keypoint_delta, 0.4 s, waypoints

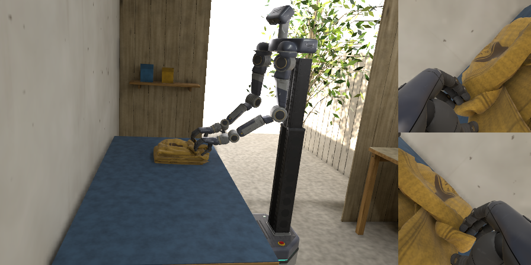R 19 617 2135, -53 85 -7, -80 -52 -31, 35, tips 15 21 124, 21 73 125, 4 69 125, -13 71 122, -28 73 109. L 42 616 1910, -53 85 -7, 85 52 -11, 35, tips 15 -21 124, 21 -71 126, 5 -70 125, -13 -71 122, -29 -72 110. Base. Camera 1494, 2 25 97, 100 -7 0

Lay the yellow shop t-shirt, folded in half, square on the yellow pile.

R494493499526508504512512500t500497500i500502500m501505500r501504499l501503500 L494493499526510502510513503t500502500i500496500m499494500r500497499l501495499 B500500500
